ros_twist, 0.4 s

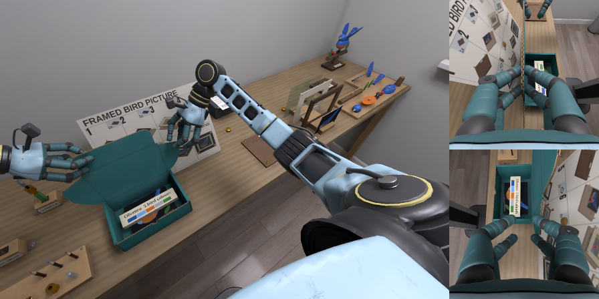R 543 -163 217, -3 61 -79, 100 1 -3, 24, tips 19 -20 131, 19 20 131, -19 19 131, -19 -19 131. L 575 76 252, -1 -77 -64, -100 -1 1, 0, tips 19 5 130, 19 -8 130, -19 -7 131, -19 5 130. Base. Head -34 49. Camera 119 -45 659, 54 -37 -75, -56 -83 0

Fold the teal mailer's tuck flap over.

right_twist: {linear: {x: 0.042, y: -0.026, z: -0.003}, angular: {x: 0.04, y: 0.00, z: 0.00}}
right_gripper: {position: 0.024}
right_thumb: {thumb_x: 0.000, thumb_y: 0.000, thumb_z: 0.000}
right_index: {index_x: 0.000, index_y: 0.000, index_z: 0.000}
right_middle: {middle_x: 0.000, middle_y: 0.000, middle_z: 0.000}
right_ring: {ring_x: 0.000, ring_y: 0.000, ring_z: 0.000}
left_twist: {linear: {x: 0.000, y: 0.000, z: 0.000}, angular: {x: 0.00, y: 0.00, z: 0.00}}
left_gripper: {position: 0.000}
left_thumb: {thumb_x: 0.000, thumb_y: 0.000, thumb_z: 0.000}
left_index: {index_x: 0.000, index_y: 0.000, index_z: 0.000}
left_middle: {middle_x: 0.000, middle_y: 0.000, middle_z: 0.000}
left_ring: {ring_x: 0.000, ring_y: 0.000, ring_z: 0.000}
cmd_vel: {linear: {x: 0.000, y: 0.000}, angular: {z: 0.000}}
head: {pan: 0.00, tilt: 0.00}
